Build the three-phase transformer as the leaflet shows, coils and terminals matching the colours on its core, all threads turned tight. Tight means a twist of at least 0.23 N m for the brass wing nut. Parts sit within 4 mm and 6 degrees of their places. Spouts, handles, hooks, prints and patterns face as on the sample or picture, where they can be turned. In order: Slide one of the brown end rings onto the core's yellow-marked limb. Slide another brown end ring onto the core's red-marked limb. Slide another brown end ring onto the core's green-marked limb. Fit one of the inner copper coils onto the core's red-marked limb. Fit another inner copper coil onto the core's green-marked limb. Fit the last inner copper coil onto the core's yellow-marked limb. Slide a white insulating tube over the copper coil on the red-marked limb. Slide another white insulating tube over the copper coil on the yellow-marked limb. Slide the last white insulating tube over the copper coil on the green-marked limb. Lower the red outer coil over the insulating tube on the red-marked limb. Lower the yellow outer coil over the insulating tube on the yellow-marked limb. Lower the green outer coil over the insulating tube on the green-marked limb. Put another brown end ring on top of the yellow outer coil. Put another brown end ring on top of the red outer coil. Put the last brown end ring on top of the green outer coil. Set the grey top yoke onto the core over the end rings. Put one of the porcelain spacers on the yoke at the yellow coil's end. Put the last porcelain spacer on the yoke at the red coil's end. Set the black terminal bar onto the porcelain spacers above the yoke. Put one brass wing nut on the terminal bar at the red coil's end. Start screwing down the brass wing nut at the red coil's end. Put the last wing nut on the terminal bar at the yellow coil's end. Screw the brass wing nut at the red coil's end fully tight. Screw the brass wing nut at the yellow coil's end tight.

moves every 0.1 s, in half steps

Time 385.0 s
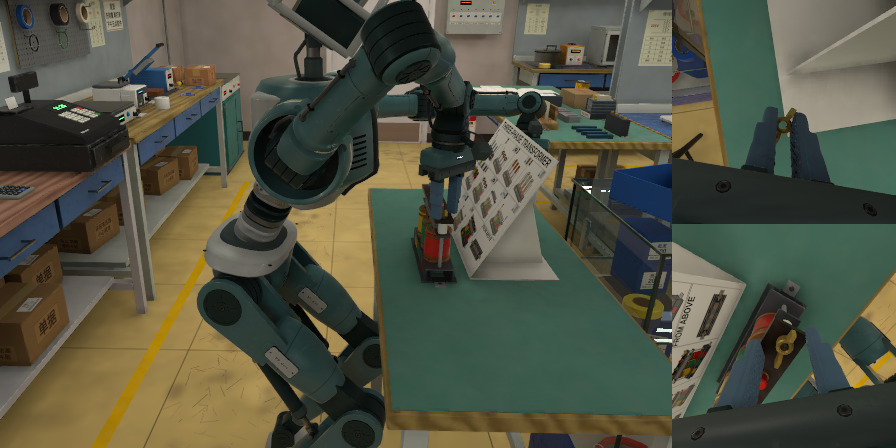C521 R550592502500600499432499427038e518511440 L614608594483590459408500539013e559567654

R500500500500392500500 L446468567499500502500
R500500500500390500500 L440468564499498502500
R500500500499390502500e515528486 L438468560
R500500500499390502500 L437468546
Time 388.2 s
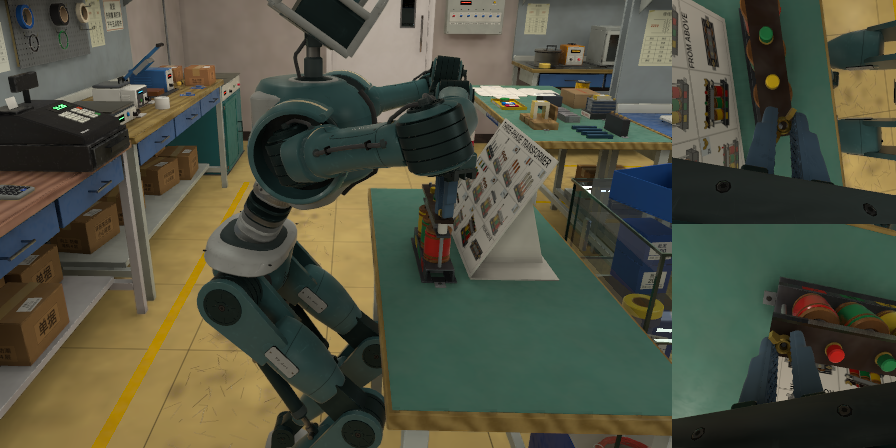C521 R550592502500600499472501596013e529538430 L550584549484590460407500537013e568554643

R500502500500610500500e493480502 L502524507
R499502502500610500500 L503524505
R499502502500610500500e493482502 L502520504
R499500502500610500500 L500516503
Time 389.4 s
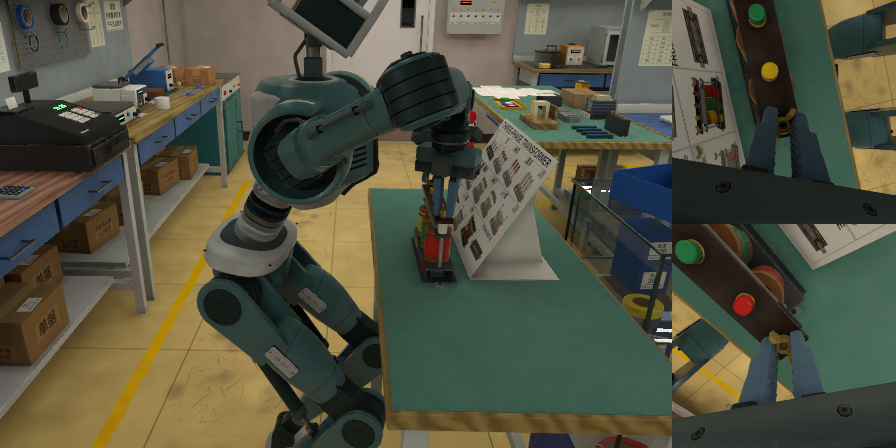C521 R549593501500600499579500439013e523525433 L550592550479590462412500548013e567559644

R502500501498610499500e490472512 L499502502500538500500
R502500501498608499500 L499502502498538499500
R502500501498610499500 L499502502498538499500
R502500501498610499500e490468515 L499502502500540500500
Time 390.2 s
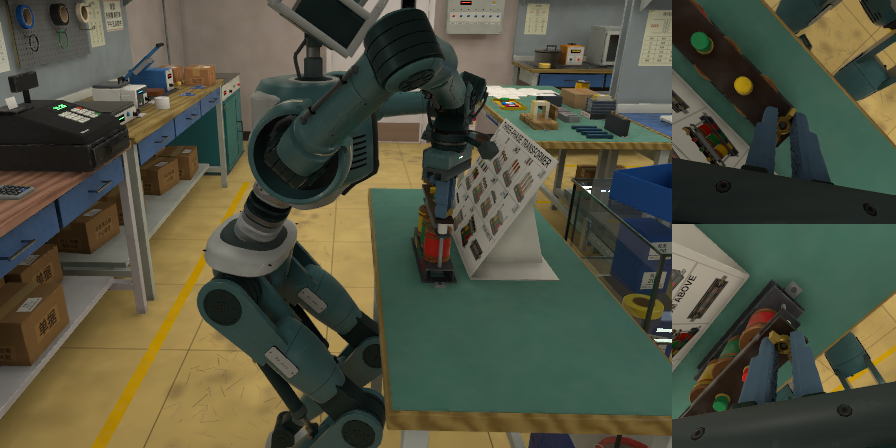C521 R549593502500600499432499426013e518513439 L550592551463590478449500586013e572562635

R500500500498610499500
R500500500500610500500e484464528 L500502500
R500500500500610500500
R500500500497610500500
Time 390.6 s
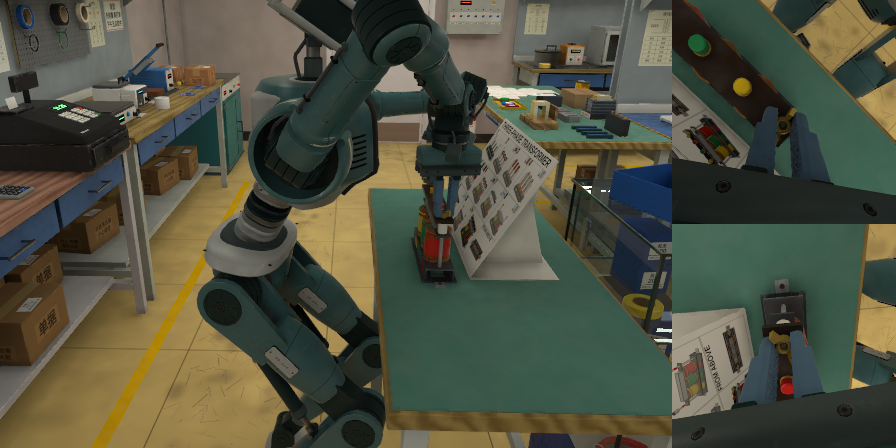C521 R550593502500600500400500501013e515505444 L550592551463590479450500586013e573562635

R500500500497602500500
R500500500500562500500
R500500500500522500500
hold
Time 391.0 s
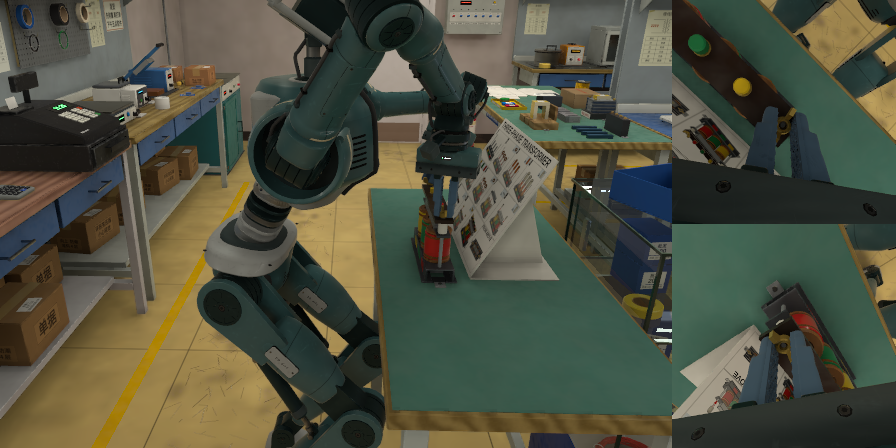C521 R550593502499600499408500538013e513500449 L550592551463590479450500586013e573562635

hold
R500502500500484500525 L500502500500500497525
R500502500500464500500 L500504500501498496500
R500502500500436500500 L500504500506494490500
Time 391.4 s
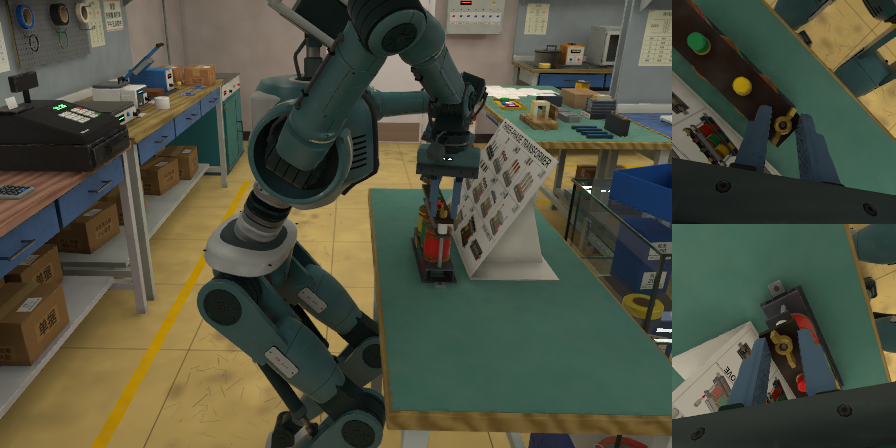C521 R550593502499600499402500520031e513502448 L550592551465591479449500586029e573561635

R500500500500414500500 L501500498511488481500
R500500500500400500500 L503498500515484476500
R500500500500394500500 L502500501518484476500
R500500500500390500500e512530476 L502502501519486477500
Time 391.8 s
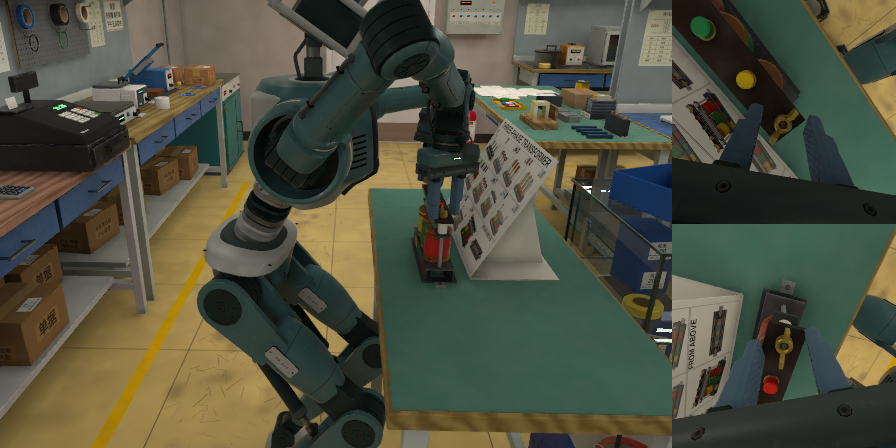C521 R549593502500600499416499446038e517509442 L551592551484598488439500579038e575555630

R500500500500390500500 L502500501519486477500
R500500500500392500500 L502500501519484477500
R500500500502390501500 L502500501518480479500
R500500500502390501500e511528483 L500500500512464489500
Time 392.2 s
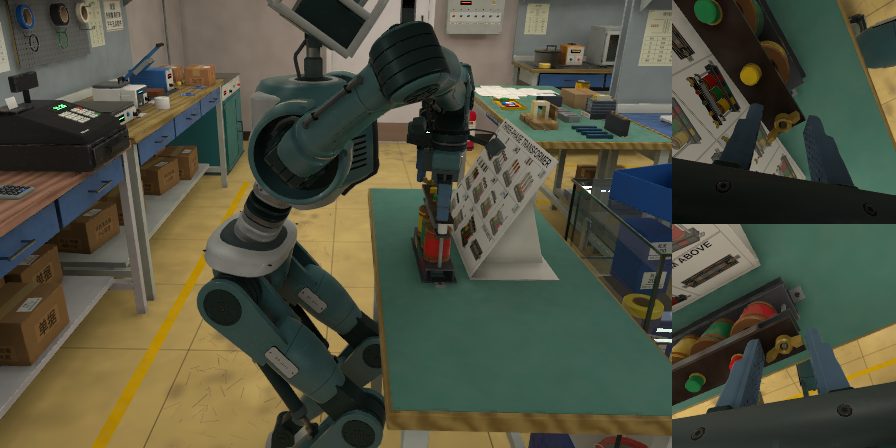C521 R549593502500600499483499401038e520516437 L551592552500600501428500569038e577547621

R500500500500390500500 L500500500504444498500
R500500500500390500500 L500500500500418500500
R501500498500390500500e509524489 L500500500500400500500e493474505
R500500500500392500500 L500500500502392501500
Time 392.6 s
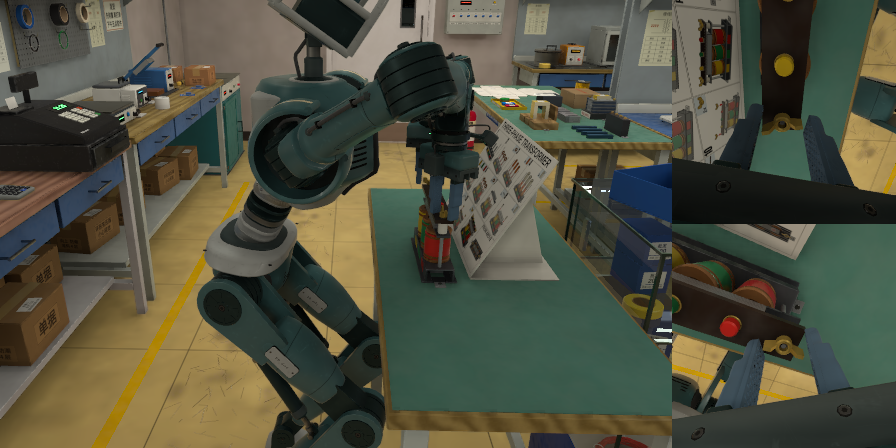C521 R550593501500600499561499421038e522522434 L551592552501600501401501512038e576543621

R500500503500390500500 L499500502502390501500
R500502500500390500500e508524491 L500500500500390500500
R500500500500390500500 L500500500501394498500
R500500500500390500500 L500498500501408498500e490472502
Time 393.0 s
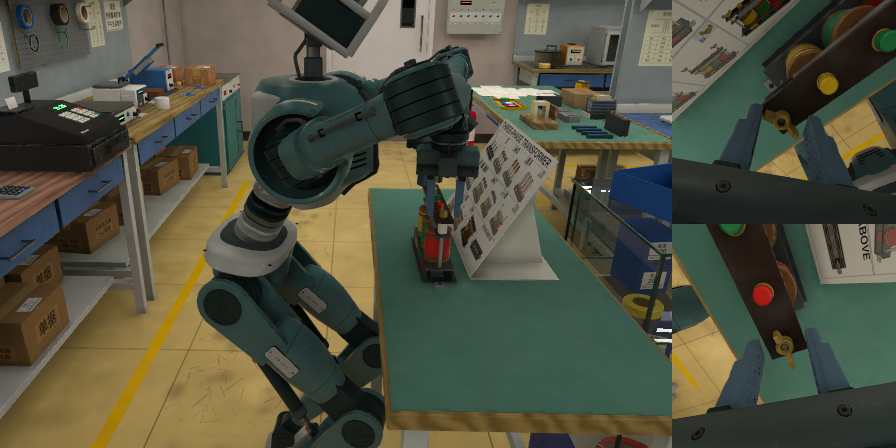C521 R549593502501600499600499493038e525527432 L551592552501600502423502436038e574538621

R500500500502392501500 L500500500500430500500
R500500500502390501500e507520495 L500500500500462500500
R502500501500390500500 L500500500500488500470
R500500500500390500500
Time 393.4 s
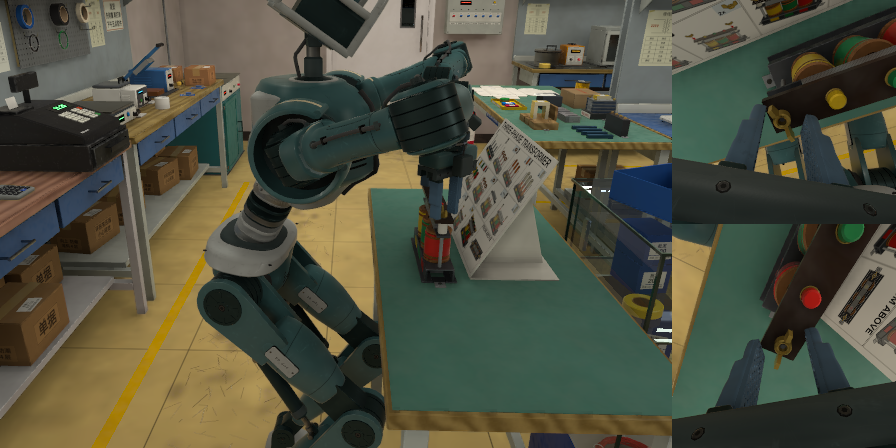C521 R550593502500600500573500569038e526532431 L551592552501600502441502419029e573534621

R500500500500390500500e507518498
R500500500500390500500
R500500500500390500500
R498500499500390500500e505518497
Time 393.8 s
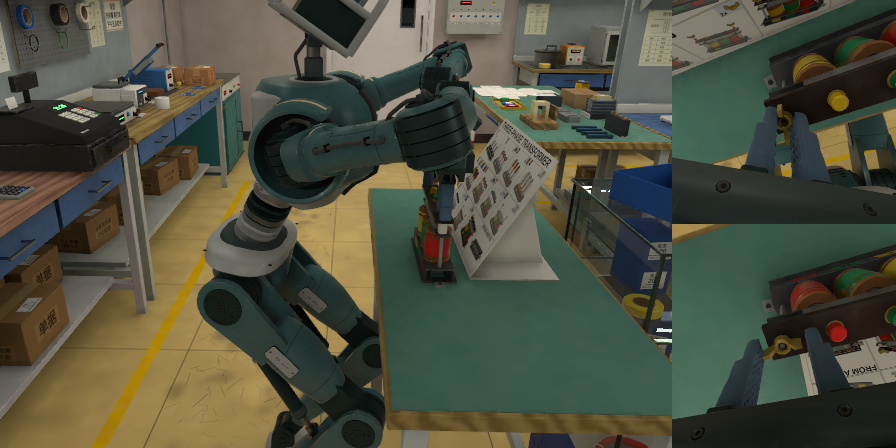C521 R550593502500600500498500600038e528537430 L551592552501600502441502419014e573535622

R500500500500392500500
R500500500500396500500 L497500497499502502495
R500500500500406500500e506512500
R498500499500442500500
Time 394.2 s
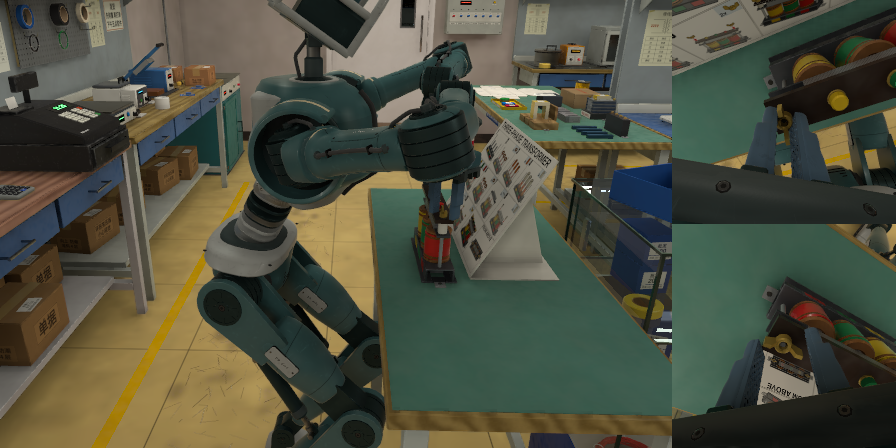C521 R550593502499600500432500574038e529540430 L551592552501600502441502419013e573535622

hold
R500502500
hold
R500500500500500500470
hold
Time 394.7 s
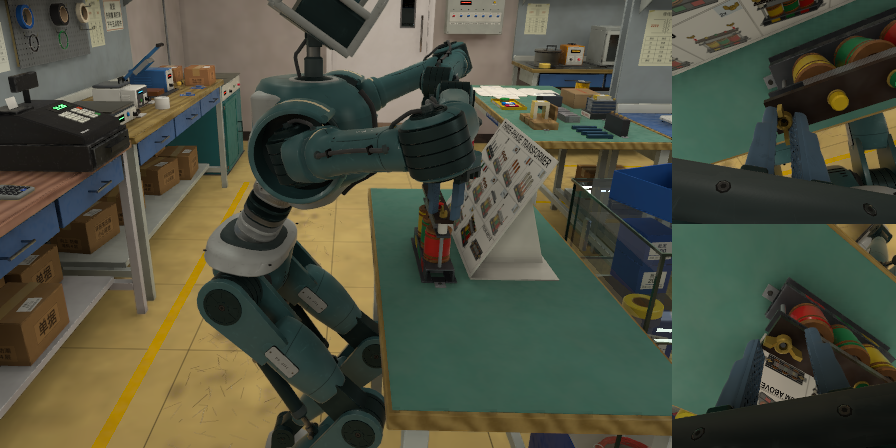C521 R550593502499600500430500571037e529541430 L551592552501600502441502419013e573535622

hold
hold
hold
hold
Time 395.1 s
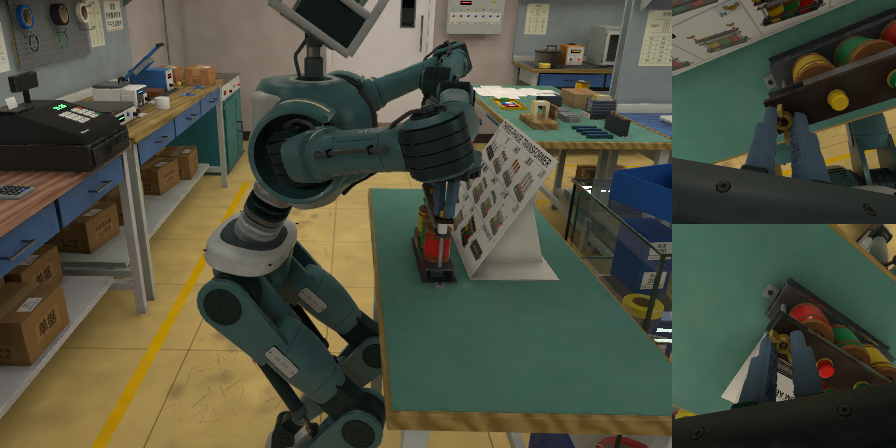C521 R550593502499600499430500571013e529541430 L551592552501600502441502419013e573535622

hold
R498500499500500500495
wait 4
R498500499500526500500 L497500497499536502500
R498500499500554500500 L497500497499574502500
R498500499500582500500e493486499 L497500497499596502500
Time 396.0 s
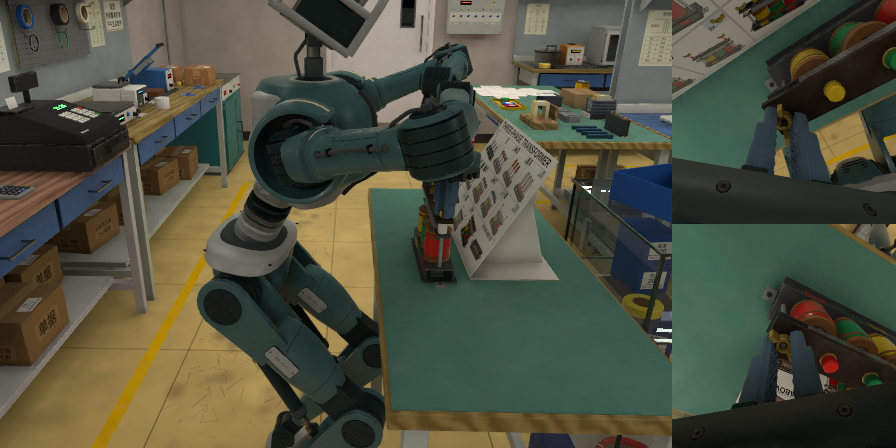C521 R550593502500600500445500583013e529540430 L551592552501600502422502437013e574537622

R497500500500600500500 L497500497499608502500
R497500500500608500500e493478502 L497500497499612502500e507526498
R497500500500612500500 L497500497499612502500
R499500502500612500500 L497500497499612502500
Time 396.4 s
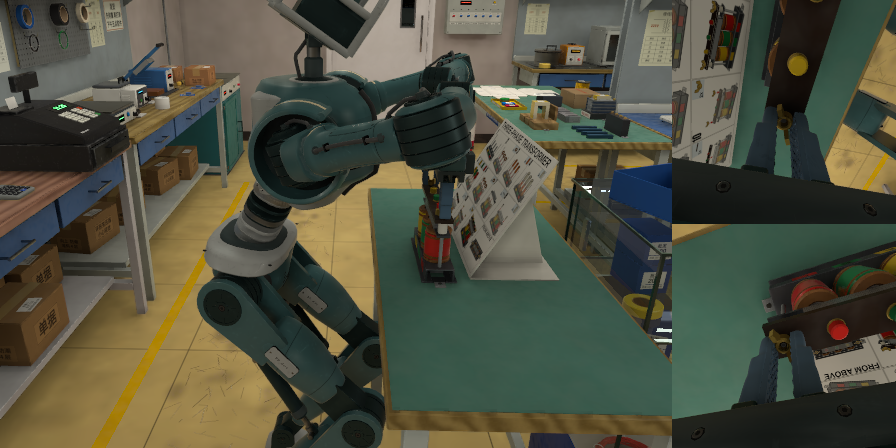C521 R550593501500600500521500598013e527536430 L551592552502600502401501514013e576542621

R499500502500610500500e493478505 L497500497500612503500
R497500503500610500500 L497500497500612503500
R497500503500610500500e494474508 L497500497499612502500e504522495
R497500503500610500500 L497500497499612502500
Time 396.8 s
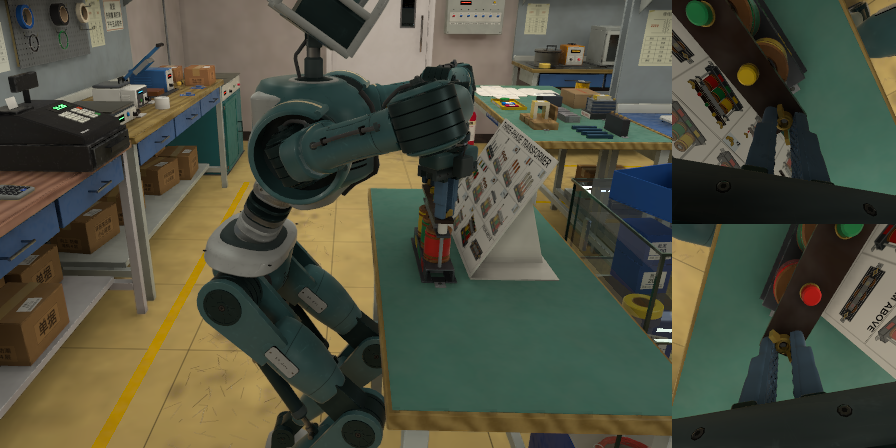C521 R550593501500600499586500551013e526531431 L552592552502600501443500582013e577547620

R499500504500612500500 L497500497500612503500
R499500504500610500500e495474509 L496498499499612504500
R500500503500610500500 L496498499497612503500
R502500504500610500500 L496498499499612502500e500498500
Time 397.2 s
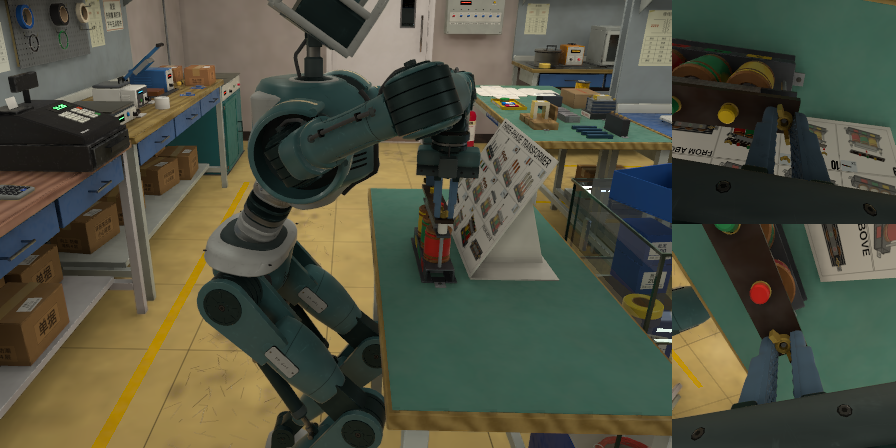C521 R549593501500600499596500471013e524527432 L552592552501600501523498597013e578553619

R502500504501612498500e491472511 L496498499499612502500e496490502
R502500504500612497500 L496498499499602502500
R503500503500610497500 L496498499499586502500
R503500503500610497500e490472512 L496498499499552502500
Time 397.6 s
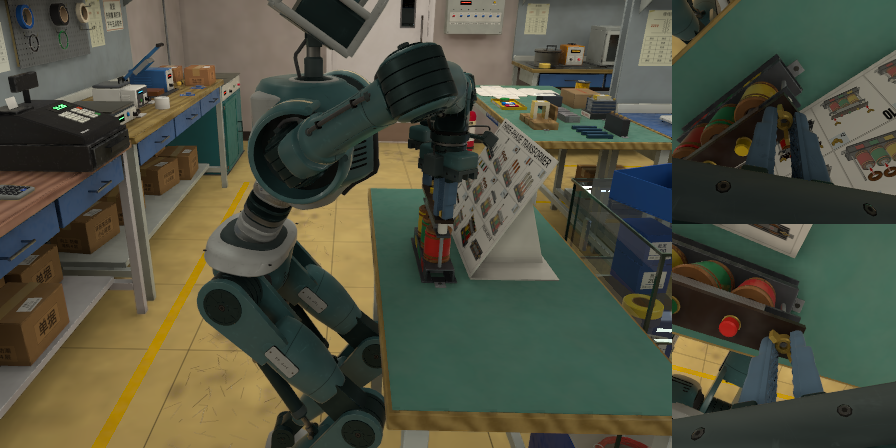C521 R549593501499600499543499410013e522521434 L552593552501600501583498556013e578553619

R503500503500612497500 L496498499499520502500
R503500503498612499500
R503500500498610499500e487466518
R503500500498612499500
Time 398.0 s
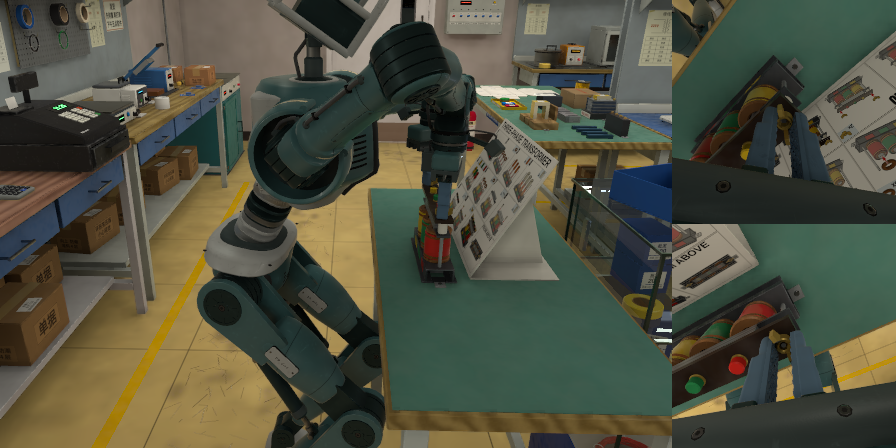C521 R549593502499600499461499408013e520515437 L552593552501600501587498549013e578554619

R503500500498612499500 L496498499500502503500
R503500500498610499500
R501500498498610499500e482462527
R501500498498612499500
